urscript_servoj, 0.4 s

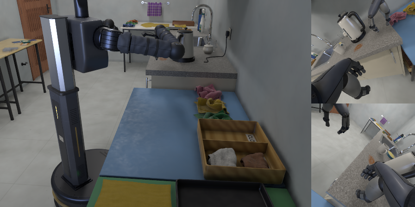R joints 76 44 -72 108 71 -65 18, 541 -95 207, 0 0 -100, 71 71 0, 40, tips 15 19 124, 21 74 125, 4 74 125, -13 75 122, -28 77 109. L joints 61 56 -56 125 62 -75 33, 483 166 207, 0 0 -100, -87 50 0, 39, tips 15 -20 124, 21 -74 125, 4 -74 126, -12 -75 121, -28 -76 109. Torso joints 685. Base. Camera -719 -1249 670, 67 61 -43, 68 -73 2
servoj([1.3179, 0.7644, -1.2569, 1.8807, 1.2475, -1.1340, 0.3176]) # right
rq_move(149) # right
set_thumb([0.015, 0.019, 0.124]) # right
set_index([0.021, 0.074, 0.125]) # right
set_middle([0.004, 0.074, 0.125]) # right
set_ring([-0.013, 0.075, 0.122]) # right
set_little([-0.028, 0.077, 0.109]) # right
servoj([1.0644, 0.9799, -0.9842, 2.1896, 1.0812, -1.3064, 0.5796]) # left
rq_move(150) # left
set_thumb([0.015, -0.020, 0.124]) # left
set_index([0.021, -0.074, 0.125]) # left
set_middle([0.004, -0.074, 0.126]) # left
set_ring([-0.012, -0.075, 0.121]) # left
set_little([-0.028, -0.076, 0.109]) # left
set_torso([0.685])
set_base([0.000, 0.000, 0.0000])

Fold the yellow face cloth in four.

servoj([1.3180, 0.7647, -1.2569, 1.8818, 1.2468, -1.1345, 0.3185]) # right
rq_move(148) # right
set_index([0.021, 0.075, 0.125]) # right
set_little([-0.028, 0.078, 0.109]) # right
servoj([1.0650, 0.9805, -0.9835, 2.1917, 1.0814, -1.3072, 0.5810]) # left
set_little([-0.028, -0.077, 0.109]) # left
set_base([0.016, -0.002, -0.2593])
